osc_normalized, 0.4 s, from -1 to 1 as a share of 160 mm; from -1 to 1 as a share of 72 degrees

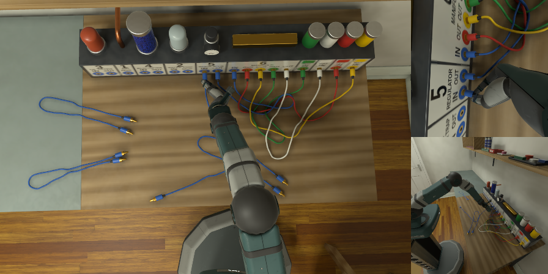R 704 291 48, 62 71 -33, 15 -52 -84, 0, tips 14 37 124, 16 55 126, 7 43 72. Base. Camera 366 235 1276, 13 2 -99, 19 -98 1

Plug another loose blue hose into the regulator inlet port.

[0.046, 0.011, 0.012, 0.000, 0.000, 0.000, 1.00, 0.000, 0.000, 0.000, 0.000, 0.000, 0.000, 0.000, 0.001, -0.025, 0.000, 0.000, 0.000]
